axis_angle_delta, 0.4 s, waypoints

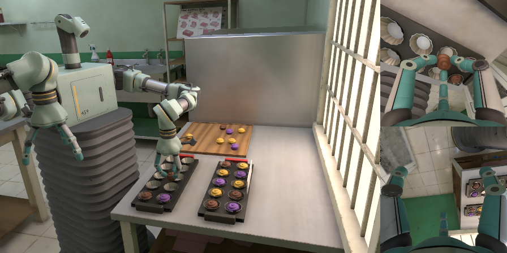R 331 -323 278, 0 0 -100, 37 93 0, 142, tips 0 -82 147, 71 41 147, -71 41 147. L 480 6 81, 0 0 -100, 95 -31 0, 31, tips 0 23 146, 20 -12 146, -20 -12 146. Base. Camera 1075 -744 623, -52 78 -35, 84 54 -5

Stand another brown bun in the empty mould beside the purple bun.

right position: 0.0 0.1 0.0; rotation: -0.83 0.49 0.28 0.1
left position: 0.2 -1.3 -0.8; rotation: -0.88 -0.48 -0.05 0.4; gripper: 1.6; thumb: 0.0 -0.3 -0.1; index: -0.4 0.3 -0.2; middle: 0.4 0.2 -0.2
base: 0.0 0.0 0.0
